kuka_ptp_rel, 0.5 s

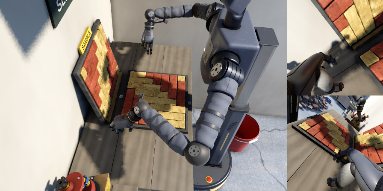R joints 17 63 -24 93 101 -79 -81, 422 -357 105, 0 0 -100, 0 100 0, 56, tips 15 11 125, 24 82 125, 6 82 126, -10 40 66, -22 39 59. L joints 29 60 -50 115 32 -63 53, 494 285 92, -4 0 -100, -100 -1 4, 57, tips 15 -11 124, 23 -82 126, 6 -82 125, -10 -40 63, -21 -39 59. Torso joints 800. Base. Camera 327 996 1176, 6 -66 -75, -99 -12 2

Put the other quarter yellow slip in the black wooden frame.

R: PTP_REL {A1 -0.05, A2 0.05, A3 0.01, A4 0.15, A5 -0.01, A6 0.06, A7 0.10}
R: GRIP(55.8)
L: PTP_REL {A1 -2.21, A2 6.03, A3 1.93, A4 0.47, A5 2.58, A6 5.97, A7 -0.72}
L: SET_ring({ring_x 0.2, ring_y 0.1, ring_z 2.6})
